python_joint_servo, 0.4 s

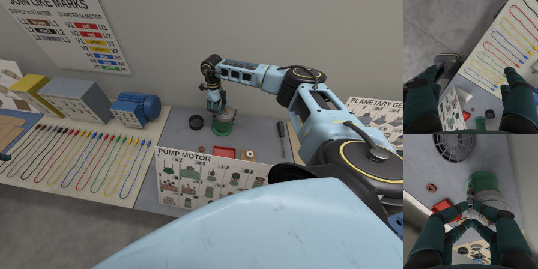R joints 75 44 -85 74 -98 95 -86, 506 -307 165, -22 -10 -97, 43 -90 0, 4, tips 19 -10 130, 19 10 130, -19 6 130, -19 -5 130. L joints 136 83 -123 113 -80 100 29, 399 383 354, 0 0 -100, 100 0 0, 112, tips 19 66 131, 19 -66 131, -19 -66 131, -19 66 131. Torso joints 848. Base. Head -26 57. Camera 116 -30 685, 48 -24 -84, -43 -90 0
right.servo_j([1.302, 0.776, -1.489, 1.286, -1.704, 1.659, -1.500])
right.gripper.move(0.004)
right.move_thumb(0.019, -0.010, 0.130)
right.move_index(0.019, 0.010, 0.130)
right.move_middle(-0.019, 0.006, 0.130)
right.move_ring(-0.019, -0.005, 0.130)
left.servo_j([2.378, 1.442, -2.147, 1.969, -1.395, 1.744, 0.514])
left.gripper.move(0.112)
left.move_thumb(0.019, 0.066, 0.131)
left.move_index(0.019, -0.066, 0.131)
left.move_middle(-0.019, -0.066, 0.131)
left.move_ring(-0.019, 0.066, 0.131)
torso.move(0.848)
base.move(0.000, 0.000, 0.000)
head.move(-0.450, 1.000)

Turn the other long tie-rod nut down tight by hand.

right.servo_j([1.237, 0.820, -1.383, 1.258, -1.570, 1.597, -0.673])
right.gripper.move(0.000)
right.move_thumb(0.019, 0.005, 0.123)
right.move_index(0.019, -0.013, 0.118)
right.move_middle(-0.019, -0.017, 0.117)
right.move_ring(-0.019, 0.018, 0.117)
left.servo_j([2.378, 1.441, -2.147, 1.967, -1.395, 1.743, 0.513])
head.move(-0.447, 1.000)
